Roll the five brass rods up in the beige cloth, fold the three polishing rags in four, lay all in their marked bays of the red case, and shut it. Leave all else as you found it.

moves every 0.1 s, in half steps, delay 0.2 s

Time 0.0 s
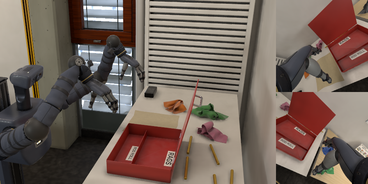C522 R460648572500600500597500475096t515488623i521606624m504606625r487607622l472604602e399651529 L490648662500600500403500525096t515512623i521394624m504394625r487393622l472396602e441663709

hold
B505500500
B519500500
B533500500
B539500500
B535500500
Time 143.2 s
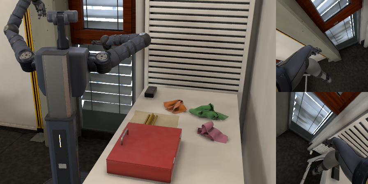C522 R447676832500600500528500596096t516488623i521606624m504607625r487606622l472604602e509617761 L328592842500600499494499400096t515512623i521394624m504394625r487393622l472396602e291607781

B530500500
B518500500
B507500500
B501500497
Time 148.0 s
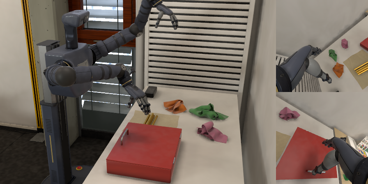C522 R499676627500600500585500447096t516488623i521606624m504607625r487606622l472604602e418617586 L541592739500600500406500533096t515512623i521394624m504394625r487393622l472396602e496607791

hold
L501500502
hold
hold
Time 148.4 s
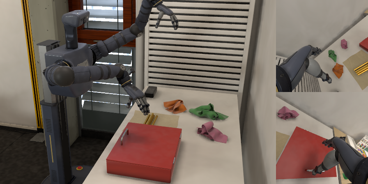C522 R498676627500600500584500446096t516488623i521606624m504607625r487606622l472604602e417617586 L541592738500600500406500534096t515512623i521394624m504394625r487393622l472396602e497607790

R487510494500496500500t499508501i500497501m500496500r500497500l500498501
R473524485500490500500t499516501i500489501m500488500r500488500l501491504
R458538478500484500500t499516501i500489501m500488500
R449546471500482500500t500513500i500488500m500488500r500489500
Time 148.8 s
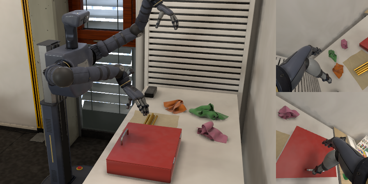C522 R497677626500600500586500448096t515492624i521604625m504605625r487604622l472603603e416618585 L542592739500600500406500534096t515512623i521394624m504394625r487393622l472396602e497607790

R449548471500480500500t500513500i500489500m500488500r500488500l500494503
R457544476500478500500t500514500i500488500m500488500r500488500l500487503
R467542482500478500500t500508500i500489500m500488500r500488500
R476540486500480500500t500505500i500490500m500489500r500490500l500487501
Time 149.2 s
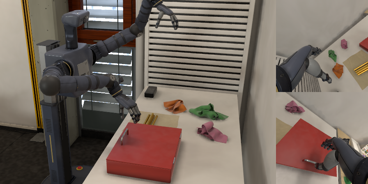C522 R486687620500600500592500461063t515510624i521588626m504588625r487588622l472594607e402625580 L541592738500600500406500534096t515512623i521394624m504394625r487393622l472396602e497607790

R484540493500486500500t500502500i500495500m500495500r500495500l500496500
R494536497500492500500t500498500i500499500m500501500r500496500l500496500
R500534500t501507499i500496499m500499499
R502534499t500501500i500498500m500498500
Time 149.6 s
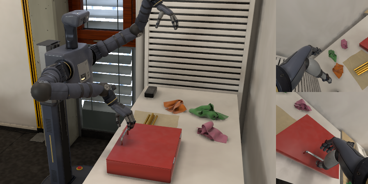C522 R482696618500600500596500474045t515517624i521577626m504577625r487578622l473580609e393632578 L541592738500600500406500534096t515512623i521394624m504394625r487393622l472396602e497607790

R500532500t501508499i500495500m500497500
R498530501t500498500i500500501e510502501
R500528500i500501500
R500524500
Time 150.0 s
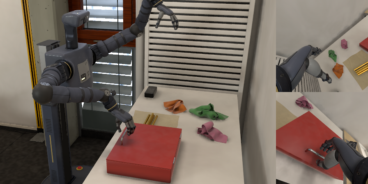C522 R482704618500600500597500474038t515522624i521574625m504576625r487576622l473578609e394634577 L542592738500600500406500534096t515512623i521394624m504394625r487393622l472396602e497607790

R500520500
R500512500
R500506500
hold
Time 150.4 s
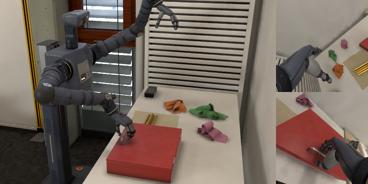C522 R482708618500600500597500474042t515519624i521576625m504576625r487576622l473578609e396635577 L542592738500600500406500534096t515512623i521394624m504394625r487393622l472396602e497607790

hold
hold
hold
R497500499
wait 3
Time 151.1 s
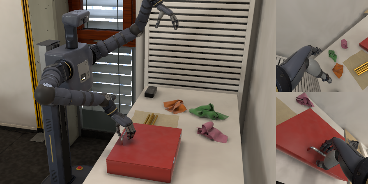C522 R482709618500600500597500474042t515519624i521576625m504576625r487576622l473578609e396635577 L542592738500600500406500534096t515512623i521394624m504394625r487393622l472396602e497607790

Rt500504500i500495500m500495500r500495500l500495500
hold
Ri500495500r500495500
Rt500503500i500495500m500495500r500495500l500495500
Rt500503500i500495500r500495500l500495500
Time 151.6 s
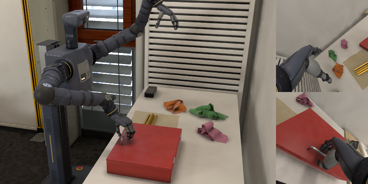C522 R481709618500600500597500474036t515521624i521572625m504572625r487572622l473574609e396635577 L542592738500600500406500534096t515512623i521394624m504394625r487393622l472396602e497607790

Ri500495500m500495500r500495500l500495500
Rt500503500i500495500m500495500r500494500l500495500
Rt500503500i500495500m500495500r500494500l500495500
Rt500503500i500495500m500495500r500494500l500495500
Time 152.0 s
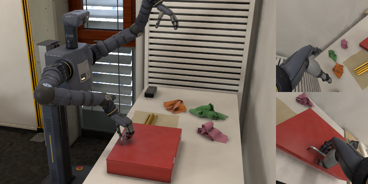C522 R481709617500600500597500474027t515524624i521566625m504567625r487567622l472569609e396635577 L541592738500600500406500534096t515512623i521394624m504394625r487393622l472396602e497607790

Rt500503500i500495500m500495500r500494500l500495500
Rt499504500i500494500m500495500l500495500
Rm500495500l500496500
Rt500504500m500497500
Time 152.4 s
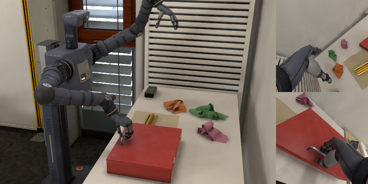C522 R481709617500600500597500474018t516527624i521560626m504561625r487559622l472563609e396635577 L541592738500600500406500534096t515512623i521394624m504394625r487393622l472396602e497607790

Rt500504500
Rt500504500
Rt500504500
Rt500501500
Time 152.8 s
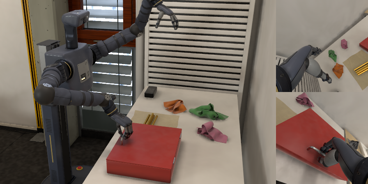C522 R481709617500600500597500474009t515532624i521556626m504557625r487557622l472559609e396635577 L541592738500600500406500534096t515512623i521394624m504394625r487393622l472396602e497607790

Rt501506498i499496498m500498499
Rt500502500i500501500m500499500
Rt500506499i500497499
Rt501512496i500494498m500497499
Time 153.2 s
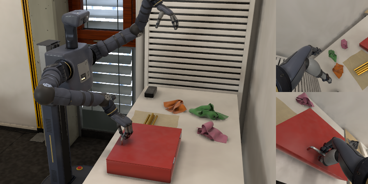C522 R481709617500600500597500474005t515536624i521555625m504556625r487557622l472559609e396635577 L541592738500600500406500534096t515512623i521394624m504394625r487393622l472396602e497607790

Rt502521491i499489495m500494497
Rt500496501i500503501m500501500
Rt500495502
hold
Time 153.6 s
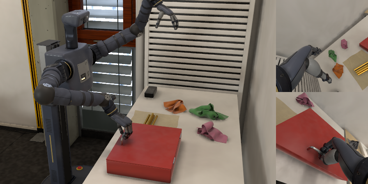C522 R481709618500600500597500474000t515543622i521552624m504553624r487557622l472559609e396635577 L541592738500600500406500534096t515512623i521394624m504394625r487393622l472396602e497607790

Rm500502501
Ri500501500 Lt500496501i500504501m500504500r500504500l500503502
R500494500 L495504499498500497500t500489501i500512501m500512500r500512500l500509505
R502488499 L489512493497502490500i500512501m500512500r500512500e497512523
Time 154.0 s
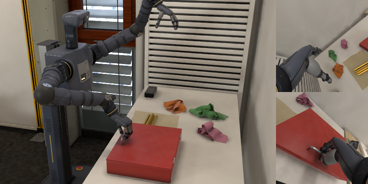C522 R482709617500600500597500474003t515538624i521556625m504556625r487557622l472559609e396635577 L542592738500600500406500534096t515512623i521394624m504394625r487393622l472396602e497607790

R503478501 L481522488495502487500t500487500i500512500m500512500r500512500l501509504e491516540
R504468500 L471530482493502483500t500488500i500511500m500512500r500512500l501510503e488520548
R508458498t500501500 L462540473494502481500t500487500i500511500m500512500r500512500l501509502e488524548
R512452498t500504500 L455548466494502481500t500493500i500509500m500511500r500511500l500508501e492530542
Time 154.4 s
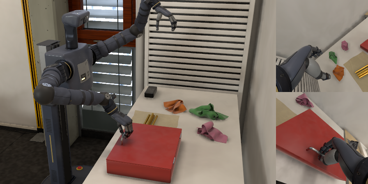C522 R482707617500600500597500474005t515536624i521556625m504556625r487557622l472559609e395635577 L540595737506600498406506535078t515500624i521408626m504406625r488406622l472405607e496609795

R514454497t500502500 L452552461492502482500t500495500i500504500m500505500r500505500l500506500
R516454496 L452552456492502482500t500499500i500500499m500500499r500503500
R516454496 L452550456492502482500t500488499i500505499m500502499
R516456496 L454548455492504482500t500498500i500502500m500501500
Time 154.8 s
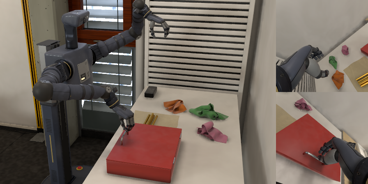C522 R484697617500600500597500474004t515537625i521557625m504557625r487557622l472559609e395631578 L531605729521597493409522535054t515489624i521419626m504419625r488419622l473416609e495615803

R518458495 L454548452493504483500t500491499i500506500m500504500
R520458495 L455550450493502483500t500504501i500499501m500500501
R522460494 L459550448494502485500t500503500
R522462494e513478506 L460548447493502488500i500497500e518502467
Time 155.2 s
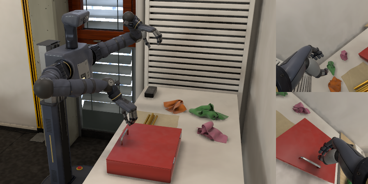C522 R488687616500600500597500474004t515538625i521557625m504557625r487557622l472559609e396628578 L521616719535593486414537536046t515483624i521422625m504421625r488420622l473418609e496620804

R524464493 L461546444493502488500t500502500
R525464495 L463546443495502487500
R527464494 L469546442495502487500
R530462492 L476544438495502487500
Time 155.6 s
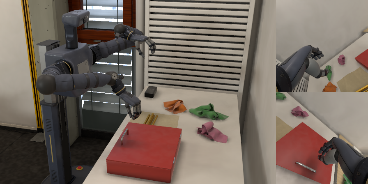C522 R493678614500600500597500474004t515538625i521557625m504557625r487557622l472559609e399624579 L512626707545587481420549534050t515485624i521421625m504420626r488420622l473418609e500621796

R533462490 L479544436496502489500
R536462491 L482542437495502491500e516508427
R536462491 L483538438496502493500e510506430
R536464491 L486532443498502492500e506504434
